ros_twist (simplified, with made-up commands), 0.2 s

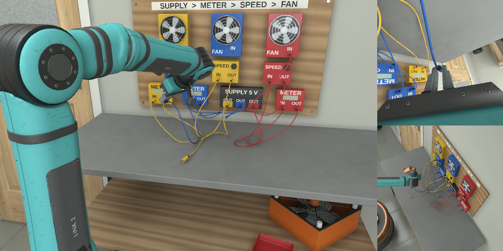R 645 210 177, 13 74 -66, -98 18 1, 11. Camera -182 -471 499, 76 53 -37, 57 -82 -2

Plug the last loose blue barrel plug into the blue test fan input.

twist: {linear: {x: 0.206, y: -0.136, z: 0.145}, angular: {x: -0.01, y: 0.01, z: -0.92}}
gripper: {position: 0.000}
